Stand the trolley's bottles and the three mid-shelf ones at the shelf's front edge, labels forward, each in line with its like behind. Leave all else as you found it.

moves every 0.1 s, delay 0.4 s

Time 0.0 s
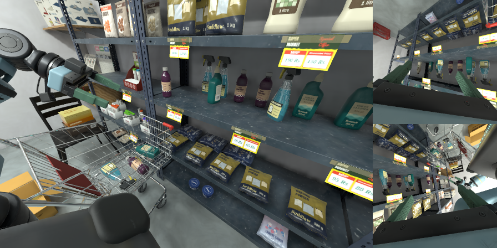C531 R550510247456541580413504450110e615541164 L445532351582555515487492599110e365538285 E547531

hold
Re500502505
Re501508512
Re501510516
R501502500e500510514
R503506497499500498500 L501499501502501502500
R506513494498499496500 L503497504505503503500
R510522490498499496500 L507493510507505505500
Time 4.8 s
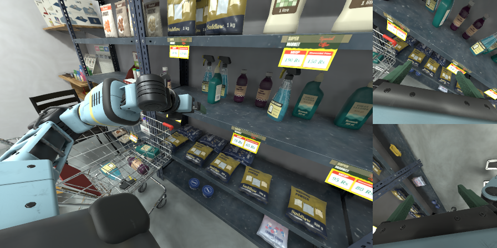C531 R581646191522585548429548448110e519595106 L503555371543556570590477463110e408551337 E547531

R500501500 L500501500
Re498494502 Le497491498
Re498492502 Le496489497
R500501500e498490502 Le495487497
R499502499e497490503 Le496487497
Re497489504 L500501500e496485497
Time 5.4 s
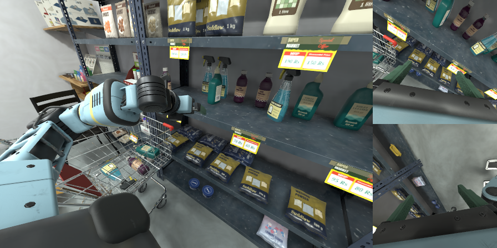C531 R581647191522585548429548448110e519596106 L503556371543556571590477464110e407551337 E547531

Re498488504 Le496484497
Re498487504 Le496483496
R500501499e498486505 L500501500499500500500e496482496
Re498486505 Le497482497
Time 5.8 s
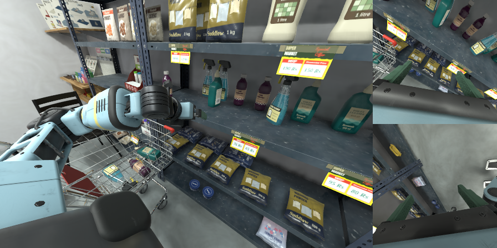C531 R582654192522585548429548448110e519598108 L505562372543556570590477464110e407552337 E547531

Re499487505 Le497483497
R500500499e499487505 Le497483497
Re500487505 Le498483497
Re500487504 L500500499e498484497
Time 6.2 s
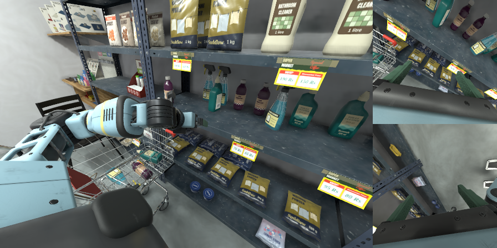C531 R584663194522585548429548448110e520602112 L506571374543557570590477464110e407554337 E547531

Re500488504 Le499486497
R500499500e500490504 Le499489497
Re500492503 L500500500e499490497
Re500493503 L500499500e499492498
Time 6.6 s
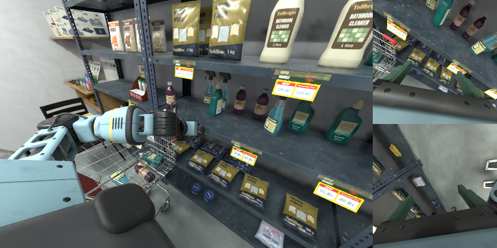C531 R587673196522585548429548448110e522606116 L509582377543557570590477464110e409557338 E547531

R501499500 L500498500e500493499
hold
hold
R500499500
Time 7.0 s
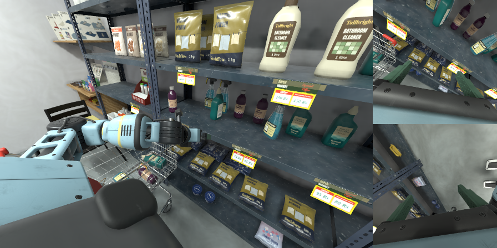C531 R589681199522585548429548448110e525610121 L512590379543557570590477464110e411560340 E547531

hold
hold
hold
E490502
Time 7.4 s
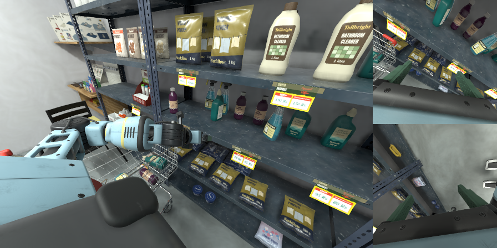C531 R590683200522585548429548448110e526611122 L513592380543557570590477464110e412560340 E547531

E465508
E432515
E403522
E388525
E394524
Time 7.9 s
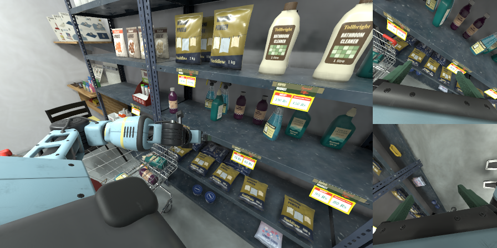C531 R591683201522585548430548447110e527611122 L512592380542557570590477464110e411560340 E546531

E418518
hold
hold
hold
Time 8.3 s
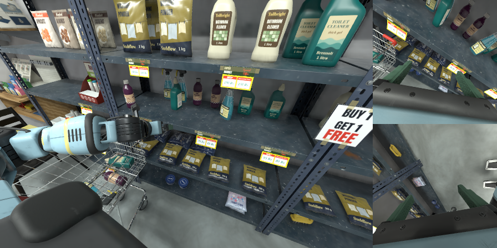C535 R594681234504585553452548427110e561609138 L459590376516557581597477497110e379558304 E526535

hold
hold
hold
hold
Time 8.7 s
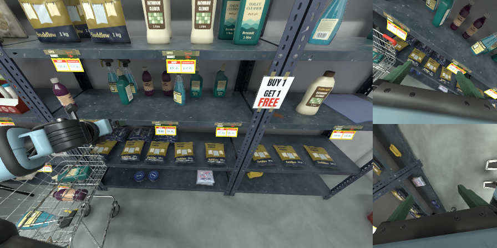C539 R589680260489585552474548416110e584608159 L420589360493557582594477524110e363557268 E510539

B501501500
B507505498
B517512495
B527519491
L498503504 B534524489
B541529487
B545532486
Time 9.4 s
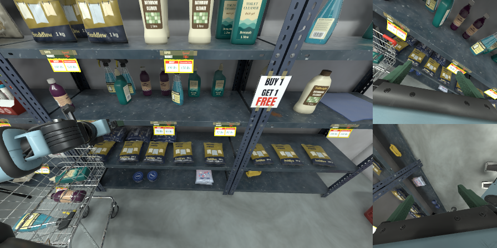C539 R589680261489585552474548416110e584608161 L419588360493557582594477525110e362557268 E510539

B548534485
B548533485
B546532486
B541529487
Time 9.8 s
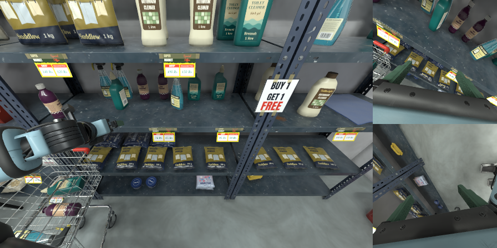C539 R589680261489585552474548416110e584608160 L419588359493557582594477525110e362557268 E510539

B534525489
B526519491
B518512494
B508505497
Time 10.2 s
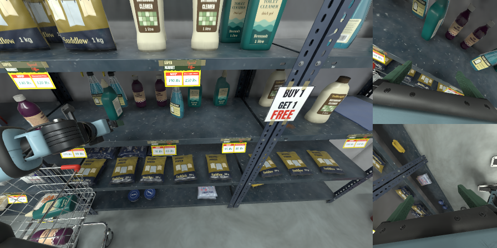C539 R589680260489585552474548416110e584608159 L419589359493557582594477525110e363557267 E510539

hold
hold
hold
hold
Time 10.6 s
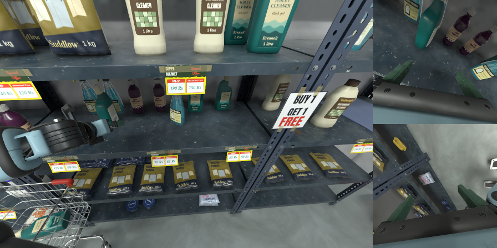C539 R589680260489585552474548416110e585608159 L420589359493557582594477525110e363557267 E510539

hold
hold
hold
L501499493
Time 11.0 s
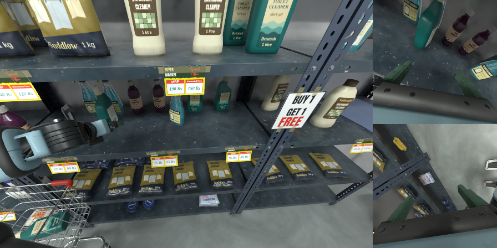C539 R589680261489585552474548416110e584608160 L419588359493557582594477525110e362557268 E510539

L501499485501501501500
L501498478502502501500
L501497475502502502500
L499498481503502503500
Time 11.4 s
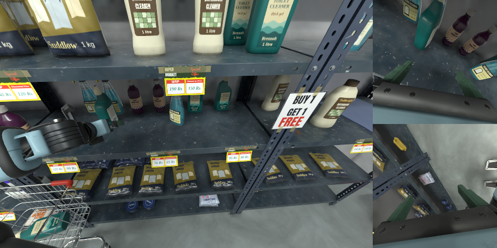C539 R589680261489585552474548416110e584608160 L419588359493557582594477525110e362557267 E510539

L496501491504503503500
L489504502506505504500
L482508512507506505500
L475511523509508506500
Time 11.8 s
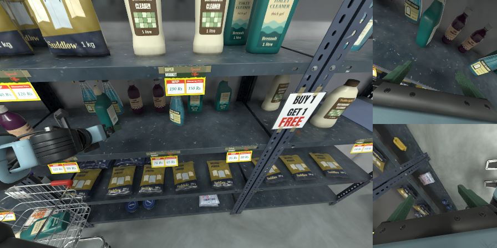C539 R589680261489585552474548416110e584608160 L420587351493555583595478522110e360554262 E510539

L470513530511509507479
L468514534512510508500
L469513535513510508500
L476511533512508506500
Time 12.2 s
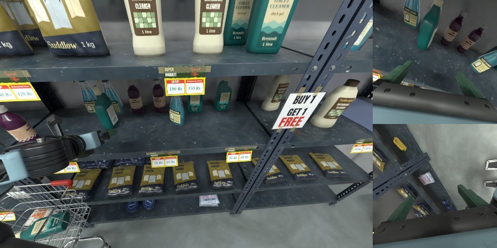C539 R589680261489585552474548416110e584608160 L415589351496547588597483514110e357550257 E510539

L483508529510507505500
L492504523507505504500
L497502517504503503500
L500501509502501501500
